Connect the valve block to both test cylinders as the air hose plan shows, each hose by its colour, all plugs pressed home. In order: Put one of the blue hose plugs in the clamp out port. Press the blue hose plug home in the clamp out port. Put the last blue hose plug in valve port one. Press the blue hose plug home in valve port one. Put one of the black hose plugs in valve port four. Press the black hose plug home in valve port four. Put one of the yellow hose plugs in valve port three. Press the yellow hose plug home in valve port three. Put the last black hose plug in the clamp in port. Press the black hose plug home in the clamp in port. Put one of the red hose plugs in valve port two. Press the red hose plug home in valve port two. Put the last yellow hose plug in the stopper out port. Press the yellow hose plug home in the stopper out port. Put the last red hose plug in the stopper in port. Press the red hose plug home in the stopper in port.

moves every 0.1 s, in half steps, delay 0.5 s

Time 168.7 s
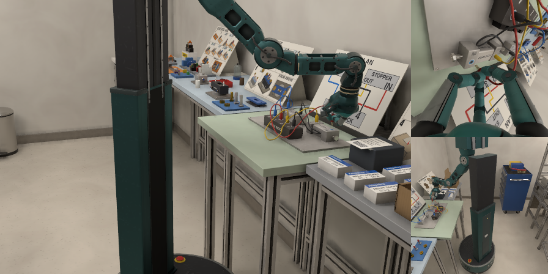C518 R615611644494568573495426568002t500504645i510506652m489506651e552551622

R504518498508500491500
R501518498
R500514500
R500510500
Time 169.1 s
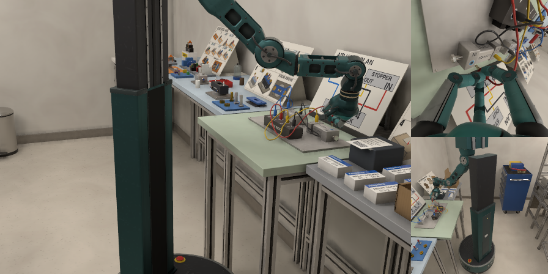C518 R615612644495566575495425565002t500504645i510506652m489506651e553551621

R502508501
R500504500500500500500
hold
hold
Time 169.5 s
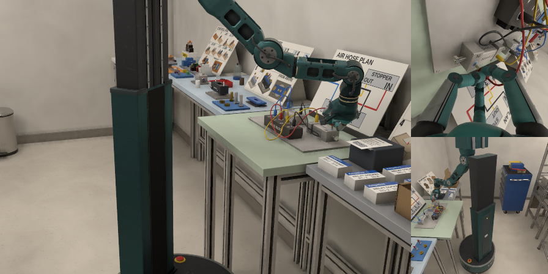C518 R615614644497563578492422563002t500504645i510506652m489506651e552551620

R502500501484500500500
R501500503468500499500
R500500504462500498500
R500502504463500499500
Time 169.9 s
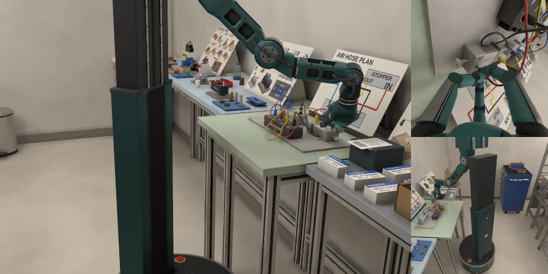C518 R615616644497563578492422562002t500505645i510506652m489506651e552551620

R501504503469500500500
R500504500477500500500
R501504498486500501500
R501506498
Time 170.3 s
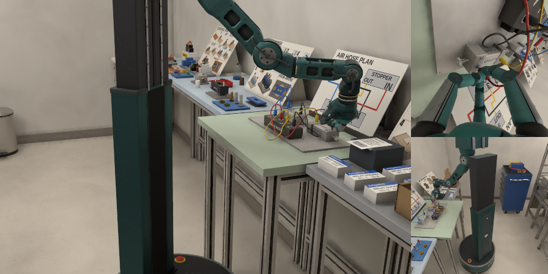C518 R616616644497571571491429570002t500504645i510506652m490506651e551552623

hold
hold
R503502499500500500500
hold
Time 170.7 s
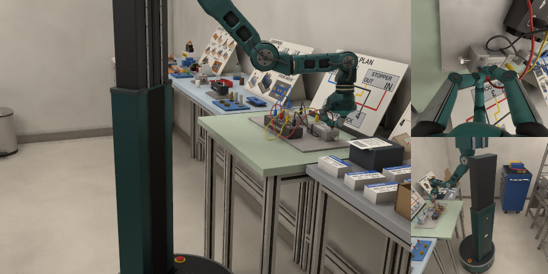C518 R615616645498584554491446584002t500505645i510506652m489506651e549554629

hold
hold
R500500500500500500500
hold
